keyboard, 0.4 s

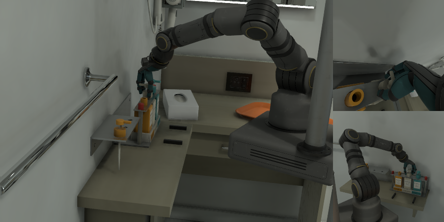R -46 429 1540, 0 100 -1, -53 1 85, 32, tips 13 16 105, 18 60 105, 3 61 106. Base. Camera 571, 2 30 95, 100 -5 0

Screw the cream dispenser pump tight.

> f1 q36 z20 thumb 0 -7 0 index 0 7 0 middle 0 8 0
